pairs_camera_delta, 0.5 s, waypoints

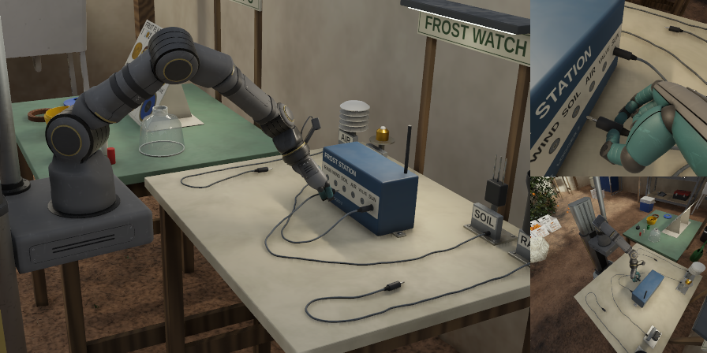R 143 44 1671, 36 58 73, 38 62 -68, 3, tips 15 27 90, 15 47 91, 6 37 53. Camera 728, 1 -92 -38

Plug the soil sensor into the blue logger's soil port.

position x=+14 y=-5 z=+6 rotation rx=+0.0 ry=+0.3 rz=+0.6 grip=-3 thumb thumb_x=+1 thumb_y=+5 thumb_z=-2 index index_x=+1 index_y=-6 index_z=-3 middle middle_x=+0 middle_y=+0 middle_z=+0
